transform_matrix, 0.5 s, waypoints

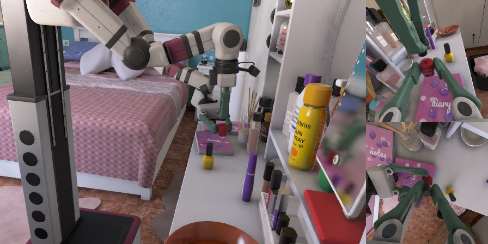R 530 -101 133, 7 11 -99, 11 -99 -10, 16. L 528 -85 80, 37 -92 -14, -93 -36 -11, 28. Camera 503 -870 375, -11 93 -35, 99 14 6
right matrix: 0.992 0.107 0.066 0.530 0.099 -0.989 0.110 -0.101 0.077 -0.102 -0.992 0.133; gripper: 0.016
left matrix: -0.048 -0.928 0.369 0.528 -0.167 -0.357 -0.919 -0.085 0.985 -0.105 -0.138 0.080; gripper: 0.028

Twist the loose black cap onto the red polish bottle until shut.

right matrix: 0.992 0.107 0.066 0.530 0.099 -0.989 0.110 -0.100 0.077 -0.102 -0.992 0.123; gripper: 0.013
left matrix: -0.049 -0.928 0.369 0.527 -0.168 -0.357 -0.919 -0.085 0.985 -0.107 -0.138 0.080; gripper: 0.000
